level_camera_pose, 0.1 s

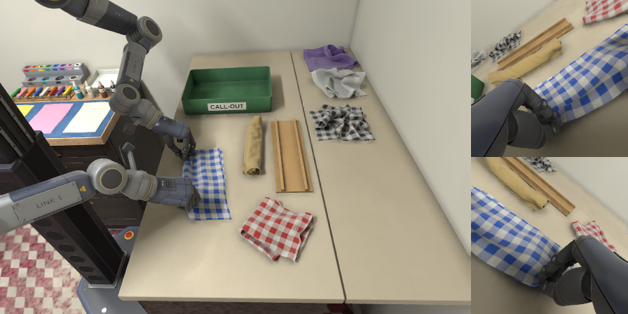R -172 618 470, 8 99 14, 97 -10 20, 0, tips 14 40 125, 24 50 126, 6 51 125, -10 42 57, -22 41 51. L -202 618 655, 11 99 -12, -99 11 -4, 0, tips 14 -41 124, 23 -47 125, 6 -53 125, -10 -42 57, -22 -41 51. Base. Camera 641, -5 70 72, 100 7 0
R457654367508599514597490520000t500500500i500500500m500500500r500500500l500500500 L449654414511599488401511496000t500500500i500500500m500500500r500500500l500500500 B500500500

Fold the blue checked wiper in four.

R457654367508599514597489520022t501487500i500516500m500516501r500498508l501498507 L450654414511599488401511496021t500514500i502482501m500485500r500501506l501502506
